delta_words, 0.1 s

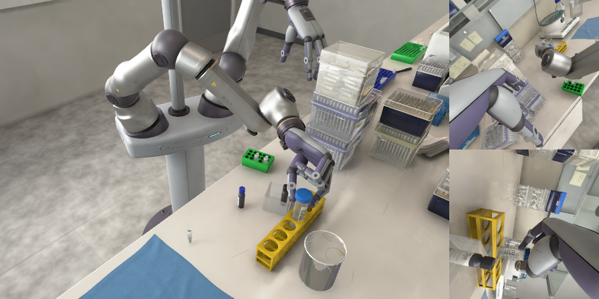R 171 491 479, -35 43 -84, 88 -15 -44, 4, tips 16 30 137, 24 68 138, 5 32 79, -11 28 70. L 205 360 853, -3 100 -1, -49 -1 87, 106, tips 17 12 136, 28 -115 137, 5 -116 138, -18 -116 134. Camera 596, 1 61 79, 100 -1 0

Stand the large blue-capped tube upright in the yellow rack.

R right 0 open 1t500499500i500501500m500500500r500500500
